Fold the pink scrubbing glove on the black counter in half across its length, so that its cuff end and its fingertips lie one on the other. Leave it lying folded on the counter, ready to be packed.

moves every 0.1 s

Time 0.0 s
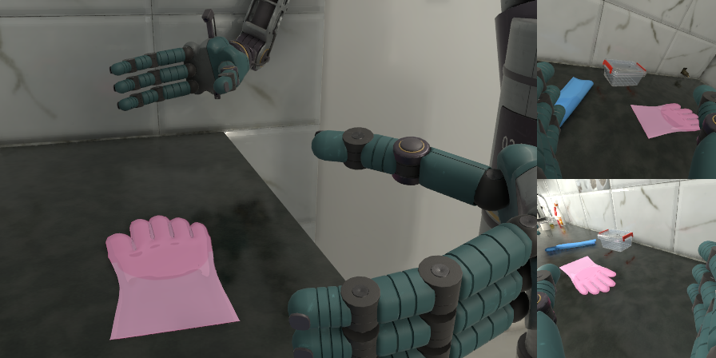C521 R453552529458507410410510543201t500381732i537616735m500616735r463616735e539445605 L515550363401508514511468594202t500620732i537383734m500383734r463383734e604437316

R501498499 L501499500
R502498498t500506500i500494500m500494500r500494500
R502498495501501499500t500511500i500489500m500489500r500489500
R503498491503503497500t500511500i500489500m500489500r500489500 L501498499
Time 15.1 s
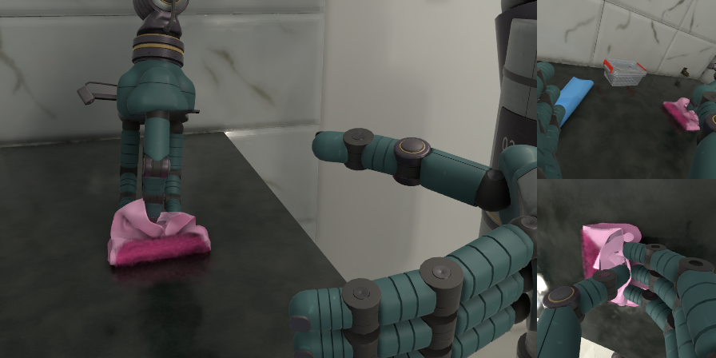C521 R454588462498591458473540588000t500489728i537510732m500518735r463510732e512433559 L515550362401508514511468594202t500620732i537383734m500383734r463383734e604437316

R500496505501501501500t500485504i500511503m500503500r500512503
R499493509502501502500t500486502i500510501m500508501r500510501
R497489516503501505500t500484501i500515500m500514500r500514500
R497484521504501507500t500483500i500517500m500517500r500517500
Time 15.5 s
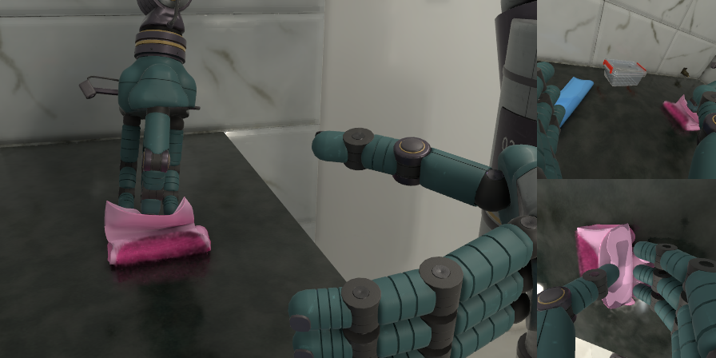C521 R453586466494591460473537589025t500472732i537525734m500525735r463525735e513429559 L515550362401508514511468594202t500620732i537383734m500383734r463383734e604437316

R499475523505501507500t500482500i500518500m500518500r500518500
R501468522506501507500t500481500i500518500m500519500r500518500
R504463518506501507500t500481500i500519500m500519500r500518500
R507461513506501507500t500481500i500519500m500518500r500518500
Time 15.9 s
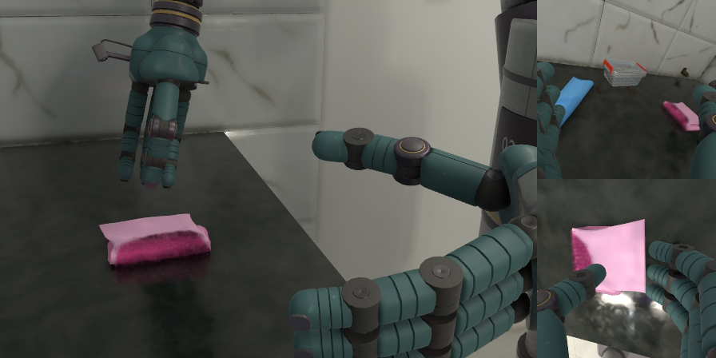C521 R452574475483593466471528592069t500451732i537547734m500548735r463547735e521410556 L515550362401508514511468594202t500620732i537383734m500383734r463383734e604437316

R510460508506502507500t500482500i500517500m500517500r500517500
R512461505506502507500r500512500
R514465503506501506500i500506500
R513469501506501505500e523464464
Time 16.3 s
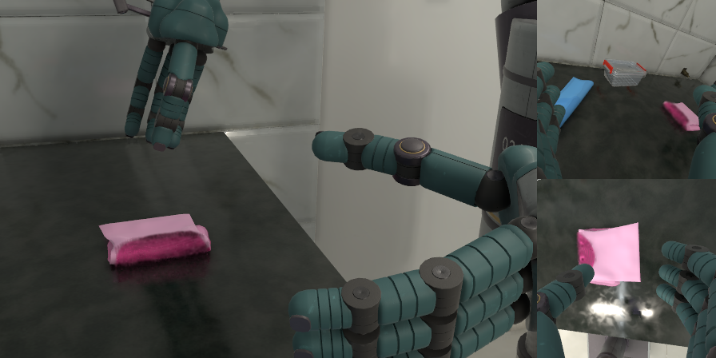C521 R456559478471592473471518594101t500434732i537564734m500564735r463564735e534389544 L515550362401507514511468594202t500620732i537383734m500383734r463383734e604437316

R512475500506501504500e520471465
R509481500505501504500e517477465
R506489500
R503495500502500501500
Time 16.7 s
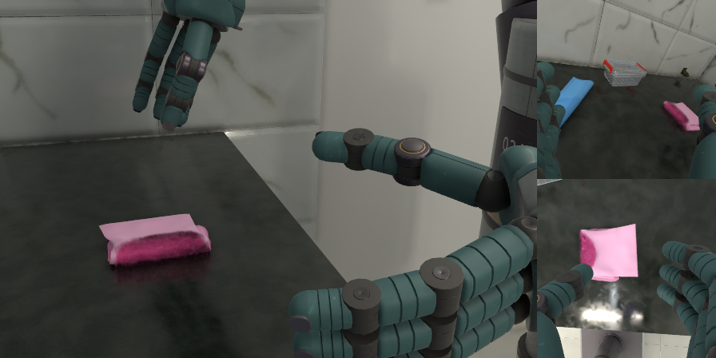C521 R460550478465591478471512595103t500433732i537564735m500564735r463564735e542378531 L515550362401508514511468594202t500620732i537383734m500383734r463383734e604437316

hold
R501500501
hold
hold
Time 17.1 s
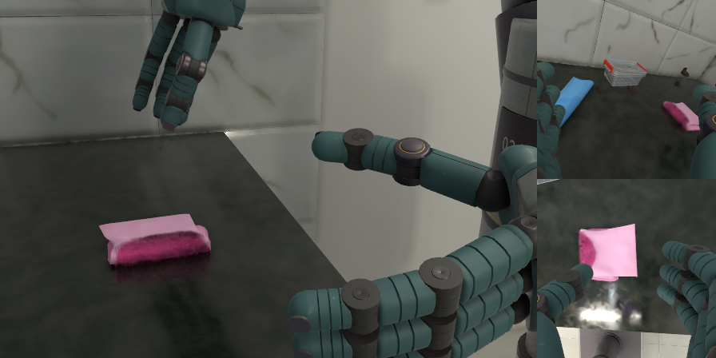C521 R460551478465592479471511595103t500433732i537564735m500564735r463564735e542378530 L515550362401508514511468594202t500620732i537383734m500383734r463383734e604437316

hold
hold
hold
hold
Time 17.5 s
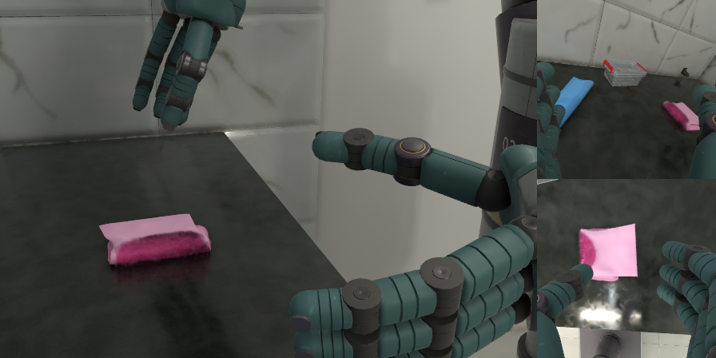C521 R460550478465592479471511595103t500433732i537564735m500564735r463564735e542378530 L515550362401508514511468594202t500620732i537383734m500383734r463383734e604437316

hold
hold
hold
hold
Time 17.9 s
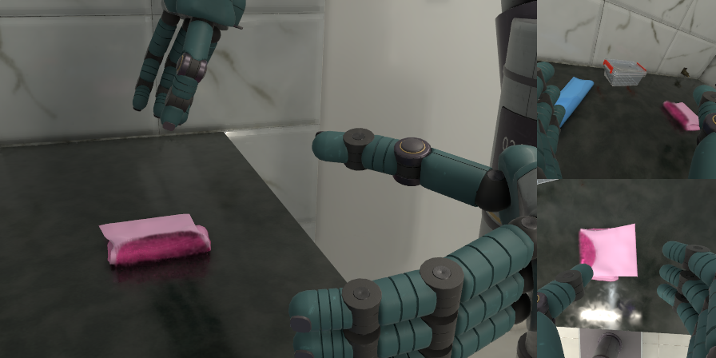C521 R460550478465592479471511595103t500433732i537564735m500564735r463564735e542378530 L515550362401508514511468594202t500620732i537383734m500383734r463383734e604437316

done
